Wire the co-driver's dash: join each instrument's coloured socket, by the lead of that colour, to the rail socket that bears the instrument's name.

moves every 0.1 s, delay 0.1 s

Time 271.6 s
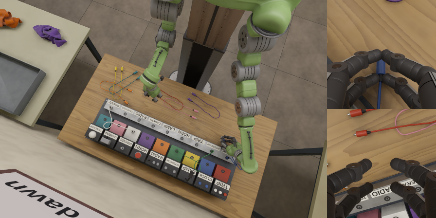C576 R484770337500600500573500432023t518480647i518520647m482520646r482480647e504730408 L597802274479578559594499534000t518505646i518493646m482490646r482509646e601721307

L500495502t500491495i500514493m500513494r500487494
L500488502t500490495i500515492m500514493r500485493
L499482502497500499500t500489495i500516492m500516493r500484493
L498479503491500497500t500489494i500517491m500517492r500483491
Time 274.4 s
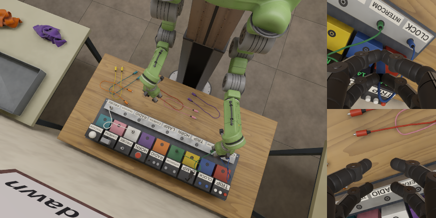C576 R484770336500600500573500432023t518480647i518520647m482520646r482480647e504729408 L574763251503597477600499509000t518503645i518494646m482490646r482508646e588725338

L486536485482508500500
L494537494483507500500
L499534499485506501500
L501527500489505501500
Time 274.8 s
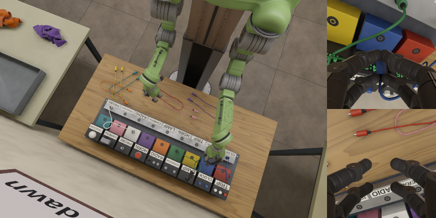C576 R484770337500600500573500432023t518480647i518520647m482520646r482480647e504729408 L567776243500590456600499499000t518503645i518494646m482490646r482508646e588735344

L501521501494503500500
L501512501
L500506501
hold
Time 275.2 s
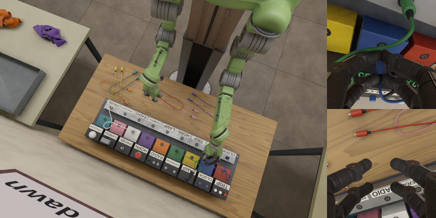C576 R484770337500600500573500432023t518480647i518520647m482520646r482480647e504729408 L567785243497585447600499494000t518503645i518494646m482490646r482508646e589739350

hold
hold
hold
hold
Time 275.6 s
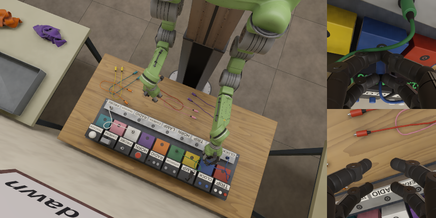C576 R484770337500600500573500432023t518480647i518520647m482520646r482480647e504729408 L567785243498585447600499494000t518503645i518494646m482490646r482508646e589739350

L501500501
hold
L501499501
hold
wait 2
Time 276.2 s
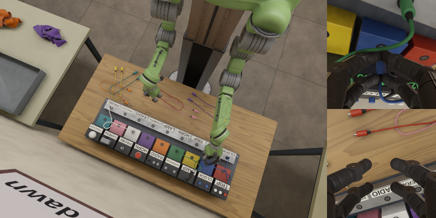C576 R484770337500600500573500432023t518480647i518520647m482520646r482480647e504729408 L567785243498585447600499494000t518503645i518494646m482490646r482508646e589739350

L497499506
L495500510
L496506508
L499513503
L500512501
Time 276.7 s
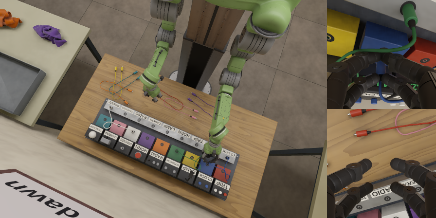C576 R484770337500600500573500432023t518480647i518520647m482520646r482480647e504729408 L566786245498585447600499494000t518503645i518494646m482490646r482508646e590740352

L501507498
L504501490
L507500484
L506499489
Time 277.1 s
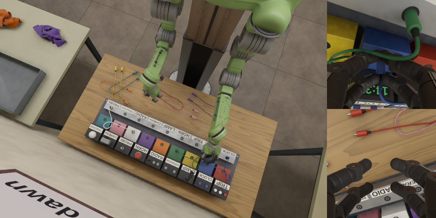C576 R484770337500600500573500432023t518480647i518520647m482520646r482480647e504729408 L566790243498585447600499494000t518503645i518494646m482490646r482508646e589740350

hold
L499499504
L498499506
L498499505
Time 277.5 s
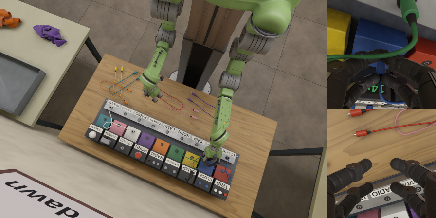C576 R484770337500600500573500432023t518480647i518520647m482520646r482480647e504729408 L568790241497585447600499494000t518503645i518494646m482490646r482508646e589740348

L499500503
L500504501
L501507501
L501506501
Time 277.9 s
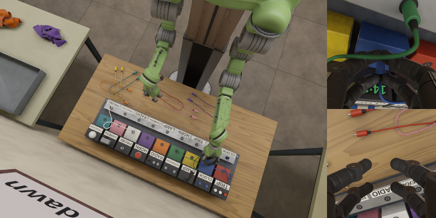C576 R484770337500600500573500432023t518480647i518520647m482520646r482480647e504729408 L567790242497585447600499494000t518503645i518494646m482490646r482508646e589740349

L501505502500500500500
hold
hold
hold
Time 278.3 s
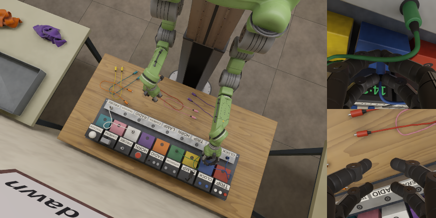C576 R484770337500600500573500432023t518480647i518520647m482520646r482480647e504729408 L567791242497584446600499494000t518503645i518494646m482490646r482508646e589740349

L501507501
L501509501
hold
hold
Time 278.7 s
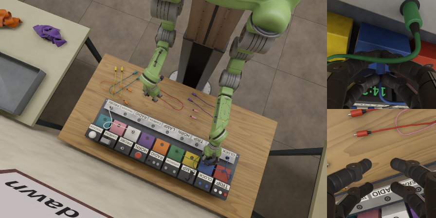C576 R484770337500600500573500432023t518480647i518520647m482520646r482480647e504730408 L567791241497584446600499494000t518503645i518494646m482490646r482508646e589741349

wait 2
L501508503
L501509504
L501512504
L501514503
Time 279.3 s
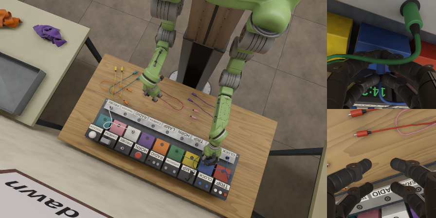C576 R484770337500600500573500432023t518480647i518520647m482520646r482480647e504729408 L567791242497584445600500494000t518503645i518494646m482490646r482508646e589741350

L501516503
L501517503
hold
hold
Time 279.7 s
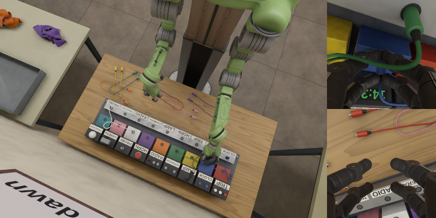C576 R484769337500600500573499432023t518480647i518520647m482520646r482480647e504729408 L567793242497583445600500494000t518503645i518494646m482490646r482508646e590741350

L501508502
L501503502
L501501502
L501499502
